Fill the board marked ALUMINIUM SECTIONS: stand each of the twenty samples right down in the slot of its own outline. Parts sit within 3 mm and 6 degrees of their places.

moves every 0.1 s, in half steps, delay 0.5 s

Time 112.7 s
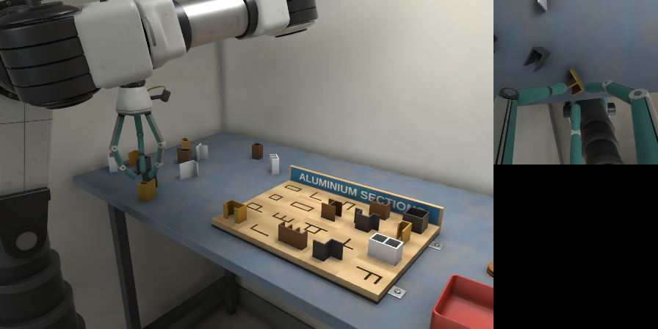C520 R439585469500600500519500402032t500478700i520511700m481511700e517495433

hold
hold
hold
hold
Rt500506500i495497500m505497500
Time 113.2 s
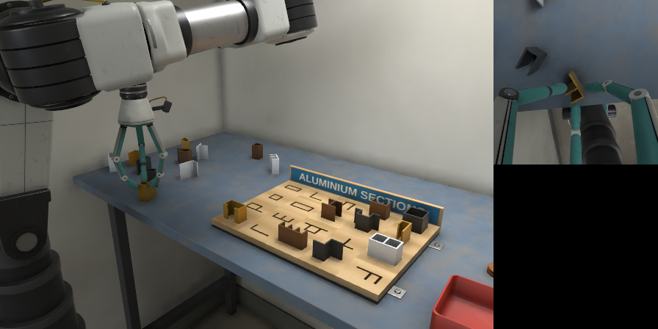C520 R439592469500600500520500402032t500478700i520511700m481511700e517498434

Rt500511500i490494500m510494500
Rt500504499i495497499m505497499
Rt500507497i491495496m509494496
Rt500508496m510493495
Rt500509497i491495497m510493496
Ri492496498
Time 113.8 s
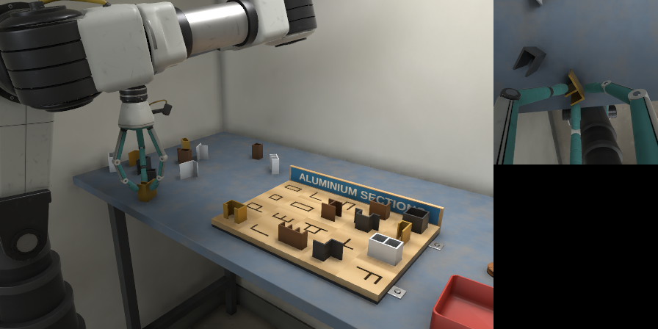C520 R439593469500600500520500402025t500482700i517510700m483510700e517499434

Rt500508498m510492497
hold
hold
R497488500
R499474499
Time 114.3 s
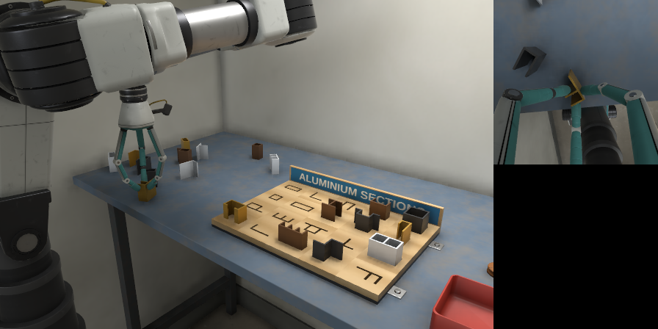C520 R439593469500600500520500402019t500484699i513507699m486509699e517499434

R506452494500496500500
R517434486500494500500i493495497m510491496
R538430471500488500500
R561438451500482500500
R586458430500474500500
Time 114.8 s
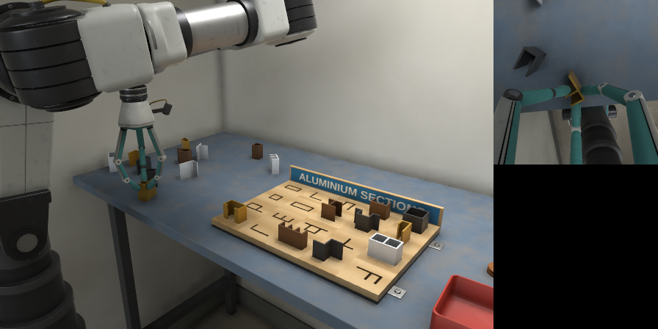C520 R439592469500600500520500402019t500484699i513508699m486509700e517498434

R607476415499468499500e572496342
R620490405499464499500
R625496402499462499500
R628500399499462499500
R630500401499462499500
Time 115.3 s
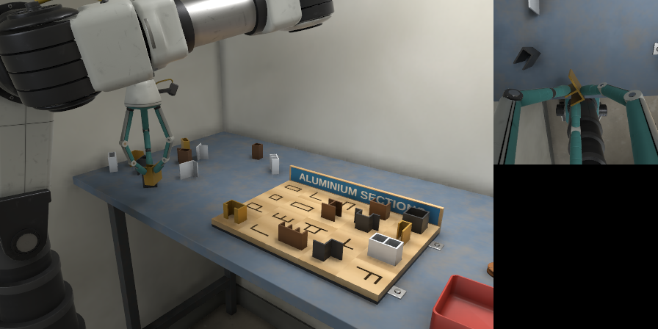C520 R447580463499600500528501404019t500484699i512507699m486508699e523492424

R628498399497462497500m510490496
R625498399497460497500
R627496401497460497500
R628498399499460499500
R628498399499462499500
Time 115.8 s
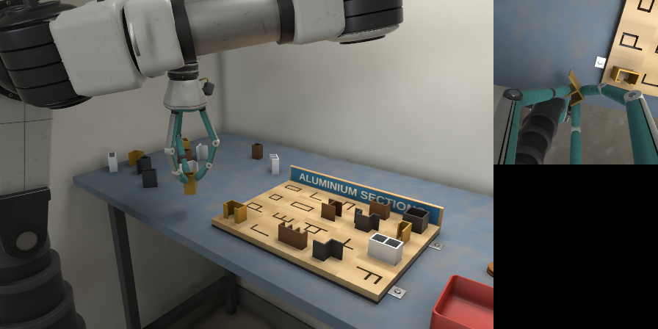C520 R474578442499600500552501415019t500484699i512507699m486508699e536495385

R628498399499462499500t500508498i494496498
R628498399500460497500
R628498399500460497500
R628496399500460497500e432530413
R624496404497462497500e441528437
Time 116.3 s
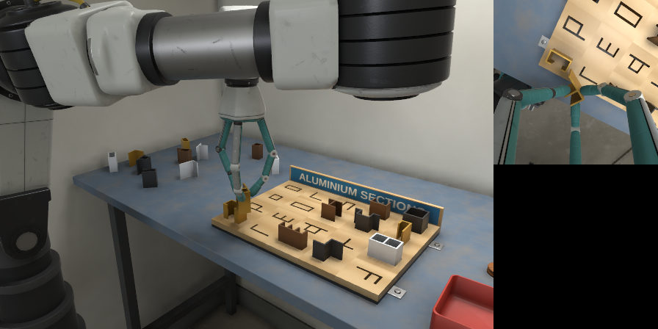C520 R502578420500600500575500433019t500484699i512507699m485508700e530503340

R613498412497464497500e454524453
R598498423499470499500e466516466
R573506440499476499500i495496498m510491495e475510477
R551514458500484497500e483506486
R529518478500490497500e490504493
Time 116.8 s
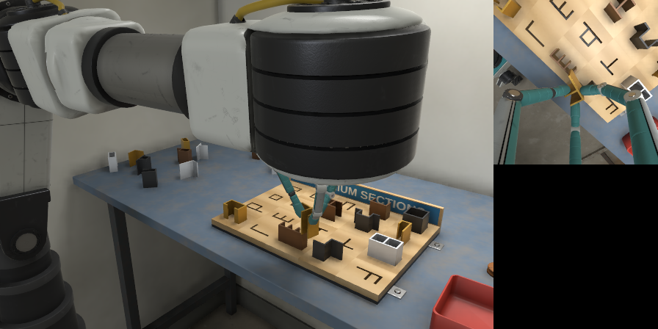C520 R531578398500600500591500458019t500484699i512507699m485508699e513510312

R511518492e494502497
R501510499499498499500e497500500
Re497502500
hold
Ri495497499
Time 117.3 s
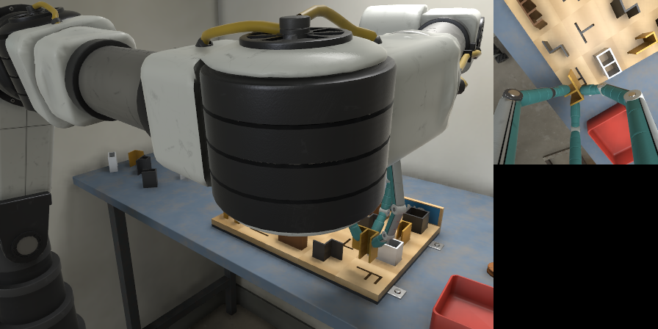C520 R549580383500600500597500475019t500483699i513507699m486507699e507513305

hold
R499500501
R503508503500498503500
R506516506501498507500
R507522507
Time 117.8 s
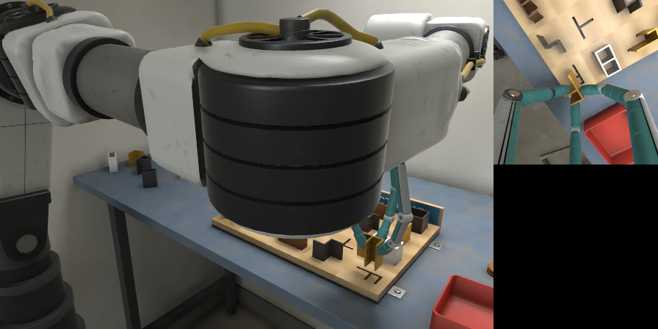C520 R550582382501600500597499477019t500483699i513507699m486507699e506514305

R503522506
R500520503
R497516500
R497512500
R497508500
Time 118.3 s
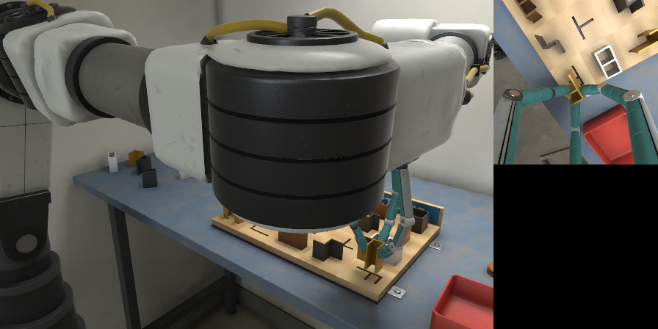C520 R551584383498600500597501478019t500483699i513507699m486507699e507513306

R497508500
R497510500
R497510500
R497510500
R497506500
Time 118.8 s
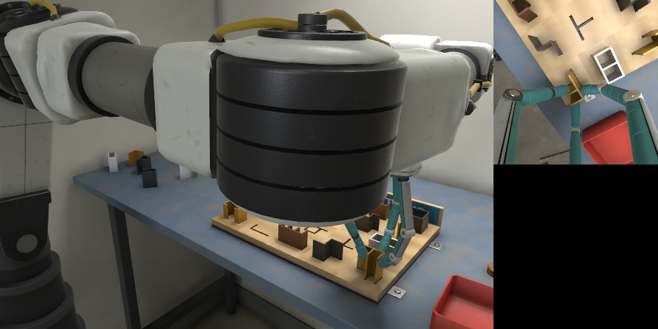C520 R551589384498600500597502478019t500483699i513507699m486507699e508513307

R497504500
hold
hold
Ri496497498m509491496
hold
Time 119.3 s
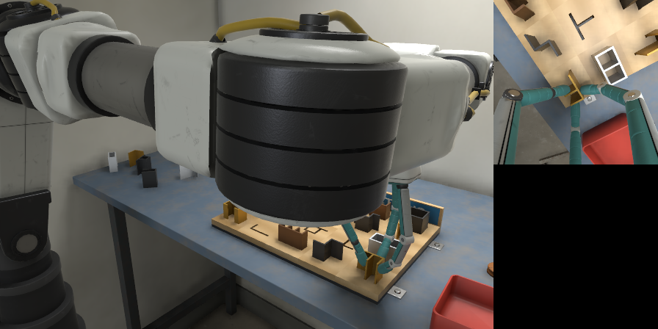C520 R551591384498600500597502478019t500483699i513507699m486507699e508513307

hold
R497500500t500504498i498498499m505496498
Rt500499500i500500501m500500501
Ri501501500m499500500
Rt500499500i501501500m498500500
Rt500498500i502501500m498501499
R496496501t500497500i503501500m498501500
R496486501t500493500i507504500m494504500
R496474504t500495500i506504500
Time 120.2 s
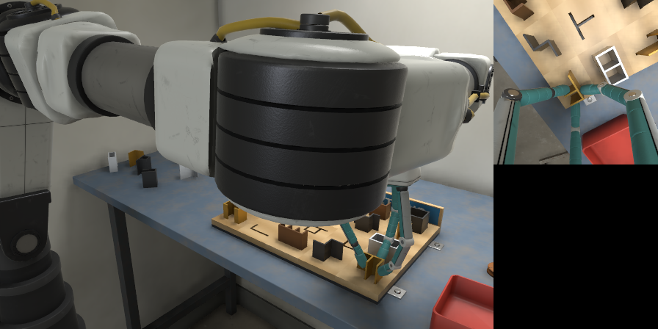C520 R551592384498600500597502478020t500482699i514507699m485508699e508513307

R493460518500498500500
R487454535i502502500
R480462565500496500500
R472476592
R465488621500496500500
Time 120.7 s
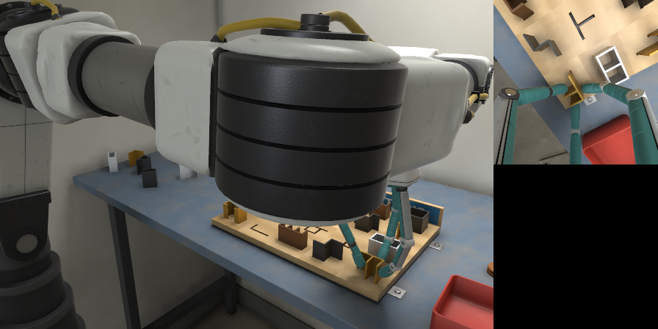C520 R551592384498600500597502478030t500477699i518509699m481510699e508513307

R460494640500496500500
R455498651500494500500e575472617
R453498655e569468625
R452498657501494499500
R453496655501494499500
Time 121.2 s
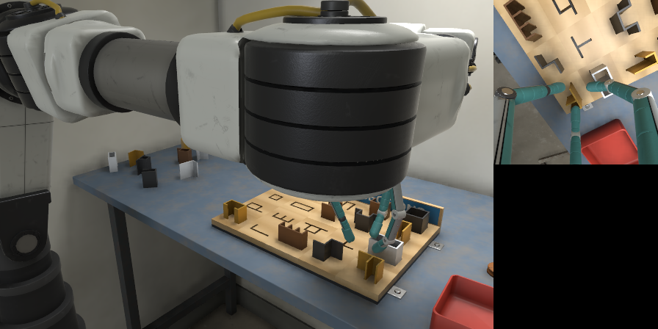C520 R549585393498600500598502479038t500475699i522513699m478513699e513511312

R452496657501494499500
R452498657501496499500
R453498658501496499500e523488652
R453498655501494499500e511490651
R453496655501494499500e500490648
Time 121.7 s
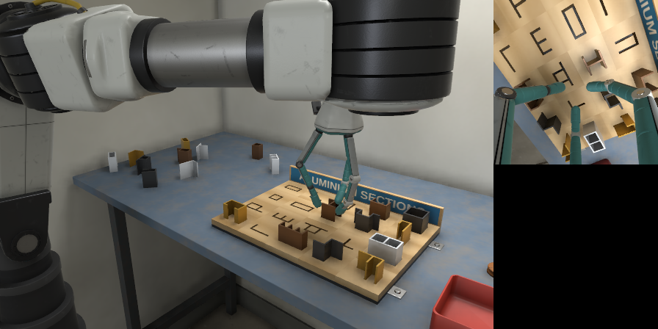C520 R540584425498600499598502483039t500475699i522513699m478513699e530505338

R453496655501494499500e489496651
R453496655501494499500e479500647
R453498655501494499500e467506650
R453498655e458510645
R452498657503494497500e445512649
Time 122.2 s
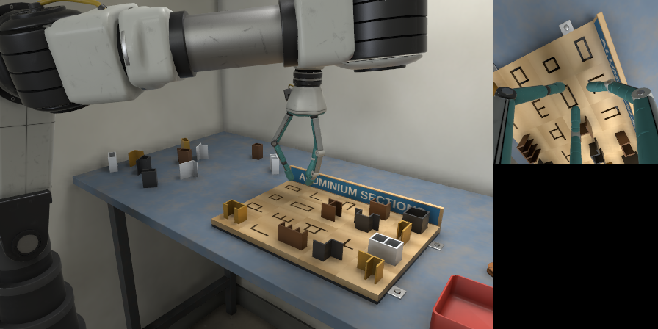C520 R531585460498600499599501487039t500475699i522513699m478513699e537501372

R452498657e434516644
R453498655503494497500e419518646
R456496649e408520638
R458496640501494499500
R462498618
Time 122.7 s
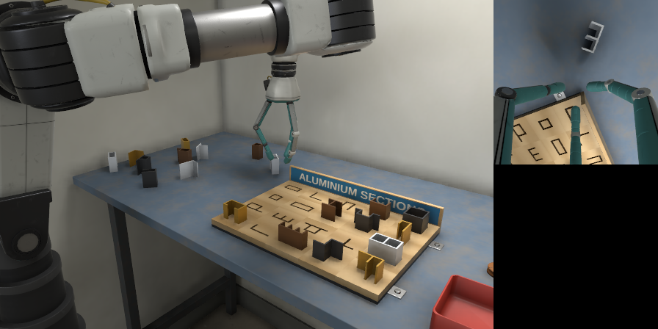C520 R522584494499600499600501491039t500475699i522513699m478513699e532500407

R469498594504496499500
R481498563
R490498535
R496498516
hold
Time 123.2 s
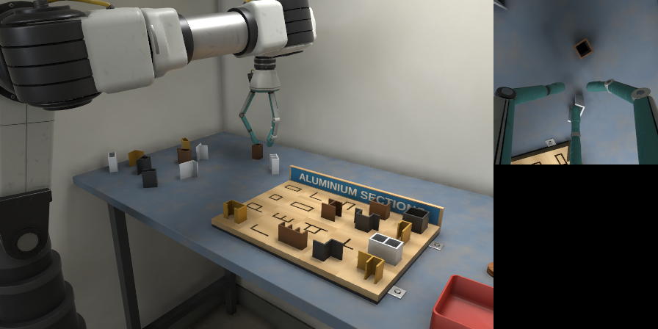C520 R513584527499600499600501495039t500475699i522513699m478513699e514504439

hold
hold
hold
hold
R497502500
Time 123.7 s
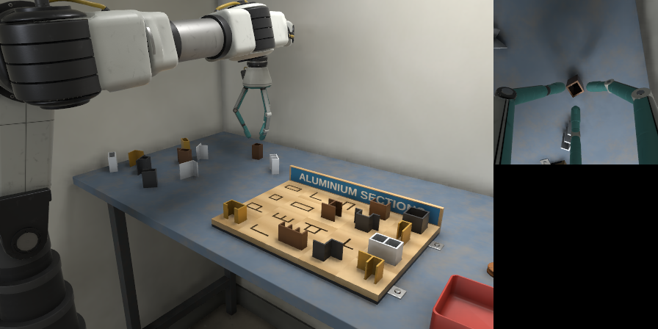C520 R509585542499600500600501497039t500475699i522513699m478513699e501507452

R497508500499498499500
R497518500
R496528499
R497532497
R499534499
R499526499
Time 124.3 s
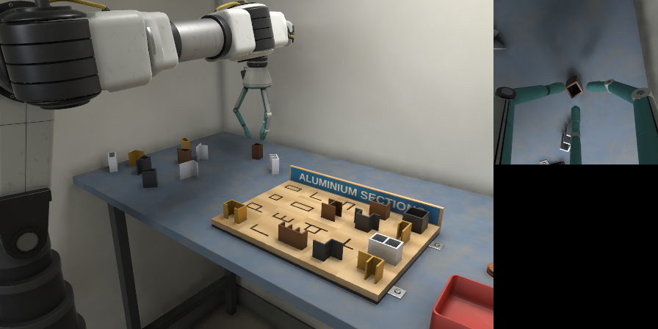C520 R509585542500600500600500497039t500475699i522513699m478513699e501507452

R497518500
R496508499
hold
hold
hold
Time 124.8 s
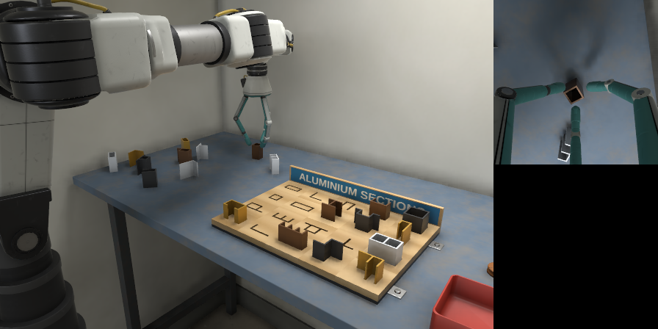C520 R509591542500600500600500498039t500475699i522513699m478513699e500510453

hold
hold
hold
R497498497
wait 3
Rt500505500i495498500m504498500
Rt500511500i491495500m509495500
